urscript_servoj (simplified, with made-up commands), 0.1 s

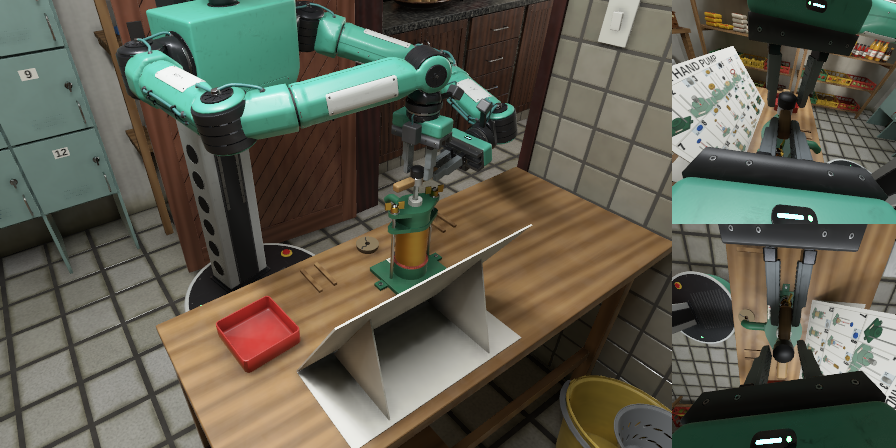R joints 91 11 -81 71 -93 99 -33, 675 0 282, 0 0 -100, 100 4 0, 39. L joints 71 31 -73 69 -34 67 -84, 683 46 260, -19 -95 -26, -98 19 0, 17. Torso joints 631. Base. Camera 1154 -720 768, -57 57 -59, 72 69 -3
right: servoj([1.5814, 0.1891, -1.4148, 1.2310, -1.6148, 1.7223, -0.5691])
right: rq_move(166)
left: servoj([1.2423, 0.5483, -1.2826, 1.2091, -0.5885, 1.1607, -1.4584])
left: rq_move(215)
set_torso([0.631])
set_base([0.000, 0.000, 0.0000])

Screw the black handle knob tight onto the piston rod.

right: servoj([1.5865, 0.1874, -1.4229, 1.2270, -1.6091, 1.7187, -1.0644])
left: rq_move(234)
